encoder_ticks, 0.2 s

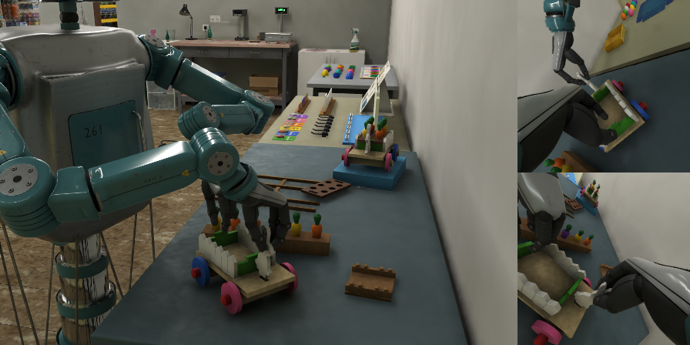R joints 64 25 -58 84 69 -65 -17, 546 -55 983, 3 2 -100, 45 89 4, 3, tips 16 39 124, 24 57 125, 7 57 126. L joints 64 29 -81 125 30 -82 63, 396 23 960, 0 0 -100, -89 46 0, 13, tips 15 -27 125, 15 -67 126, 6 -43 74. Torso joints 363. Base. Camera 930 -806 1403, -45 84 -32, 88 47 0
2771,2329,1391,3000,2837,1311,1849,3,16,39,124,24,57,125,7,57,126,2772,2377,1126,3467,2393,1109,2769,13,15,-27,125,15,-67,126,6,-43,74,363,0,0,2048

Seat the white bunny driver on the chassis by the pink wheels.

2769,2328,1390,3000,2835,1313,1850,0,18,52,119,23,51,123,6,50,122,2772,2377,1126,3466,2393,1109,2768,13,15,-27,125,16,-67,126,6,-44,74,363,0,0,2048
